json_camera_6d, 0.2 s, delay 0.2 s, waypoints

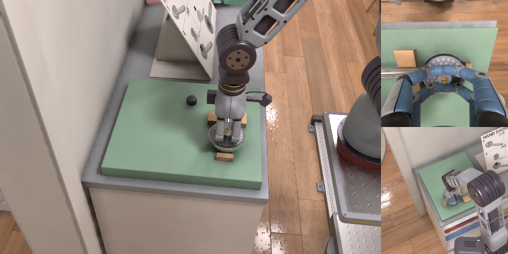R 89 19 992, -1 70 71, -10 71 -70, 0, tips 18 -7 130, 18 4 131, -18 4 131, -18 -4 131. Camera 785, 2 -70 -71
{"arm": {"position": [0.089, 0.019, 0.992], "rotation": [0.995, 0.072, -0.063, -0.096, 0.707, -0.701], "gripper": 0.000, "thumb": [0.018, -0.007, 0.130], "index": [0.018, 0.004, 0.131], "middle": [-0.018, 0.004, 0.131], "ring": [-0.018, -0.004, 0.131]}}

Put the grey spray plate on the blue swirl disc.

{"arm": {"position": [0.090, 0.021, 0.993], "rotation": [0.995, 0.084, -0.062, -0.103, 0.706, -0.701], "gripper": 0.000, "thumb": [0.018, -0.001, 0.127], "index": [0.018, -0.007, 0.124], "middle": [-0.018, -0.006, 0.124], "ring": [-0.018, 0.007, 0.124]}}
